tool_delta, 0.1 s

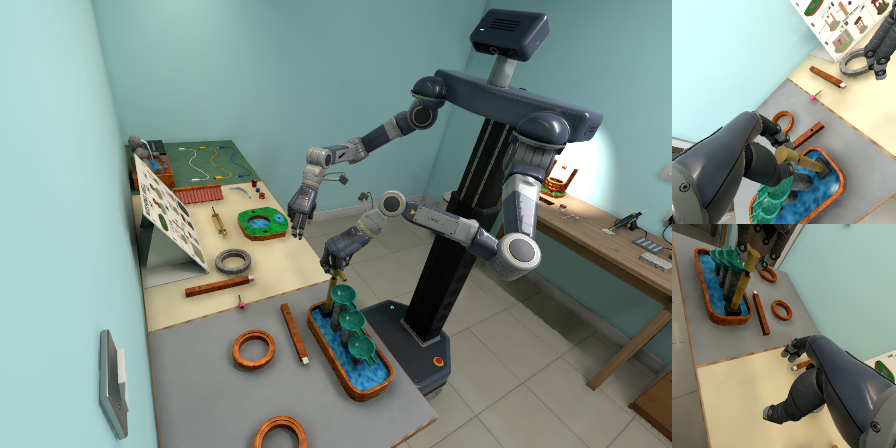R -20 614 892, 0 100 -1, -33 0 -95, 80, tips 15 -1 124, 24 94 125, 6 94 125, -10 40 66, -22 39 59. L 82 581 673, 0 100 0, 94 0 33, 16, tips 14 -30 124, 24 -60 126, 6 -62 125, -10 -43 56, -22 -42 51. Base. Camera 789, 8 55 83, 99 -14 0

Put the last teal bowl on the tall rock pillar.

R500500500500500500501t500500500i500500500m500500500r500500500l501500499 L500500505500500500485t502488497i498509497m500504498r500500500l500500500 B500500500
